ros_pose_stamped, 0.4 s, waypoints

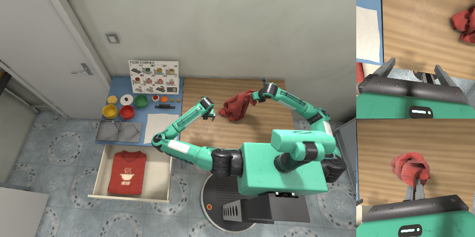R 584 -29 479, 33 10 -94, 21 -98 -3, 5. L 464 310 378, 0 0 -100, 0 -100 0, 110. Base. Camera -167 405 1625, 45 7 -89, 6 -100 -5
right_pose: {position: {x: 0.5839, y: -0.0291, z: 0.4792}, orientation: {x: -0.979, y: -0.100, z: -0.174, w: 0.035}}
right_gripper: {position: 0.0046}
left_pose: {position: {x: 0.4642, y: 0.3098, z: 0.3776}, orientation: {x: -1.000, y: 0.000, z: -0.002, w: 0.000}}
left_gripper: {position: 0.1100}
base: {forward: 0.0000, left: 0.0000, turn_left: 0.000}

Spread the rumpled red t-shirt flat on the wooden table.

right_pose: {position: {x: 0.5950, y: -0.0279, z: 0.5638}, orientation: {x: -0.958, y: -0.128, z: -0.248, w: 0.063}}
right_gripper: {position: 0.0000}
left_pose: {position: {x: 0.4640, y: 0.3100, z: 0.3778}, orientation: {x: -1.000, y: 0.000, z: -0.002, w: 0.000}}
base: {forward: -0.0001, left: 0.0000, turn_left: 0.000}
